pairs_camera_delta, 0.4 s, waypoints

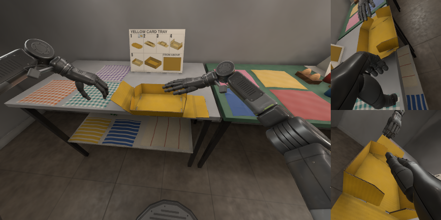R 83 -58 567, -35 63 69, -93 -33 -18, 28, tips 55 104 74, 26 140 101, 4 153 102, -18 145 97, -40 123 85. L -327 -63 524, 2 70 71, -99 13 -11, 57, tips 15 -11 124, 21 -83 125, 4 -83 125, -13 -84 122, -27 -85 109. Base. Head 6 36. Camera 1265, -2 -70 -71

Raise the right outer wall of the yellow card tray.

R: position x=+10 y=+10 z=+6 rotation rx=+0.9 ry=-5.1 rz=+2.6 grip=-1 thumb thumb_x=+0 thumb_y=+0 thumb_z=+0 index index_x=+0 index_y=+3 index_z=-4 ring ring_x=+0 ring_y=+0 ring_z=+0 little little_x=+0 little_y=+0 little_z=+0 | L: position x=+7 y=-39 z=+42 rotation rx=+0.4 ry=+8.9 rz=+9.7 grip=+1 thumb thumb_x=+0 thumb_y=+0 thumb_z=+0 index index_x=+0 index_y=+0 index_z=+0 middle middle_x=+0 middle_y=+0 middle_z=+0 ring ring_x=+0 ring_y=-1 ring_z=+0 little little_x=+0 little_y=+0 little_z=+0 | base forward=+0 left=+0 turn_left=+0.0
